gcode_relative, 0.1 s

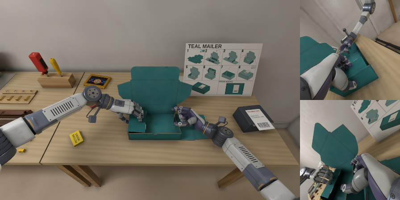R 540 -118 77, -1 100 -3, 100 1 -1, 47, tips 16 4 124, 14 90 125, 6 43 74, -10 40 66, -21 39 59. L 521 81 70, 0 -31 -95, 0 95 -31, 48, tips 15 -16 124, 21 -78 126, 3 -79 126, -12 -78 122, -28 -80 109. Base. Head 0 48. Camera 125 1 652, 67 0 -74, 0 -100 0

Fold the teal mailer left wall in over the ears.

T1 G91 G1 X0.0 Y0.0 Z0.0 A0.0 B0.0 C0.0 S52.7
T2 G91 G1 X0.4 Y-0.1 Z-3.8 A3.3 B-0.1 C0.0 S46.6
T2 M100 (middle) 0.3 1.4 -0.4
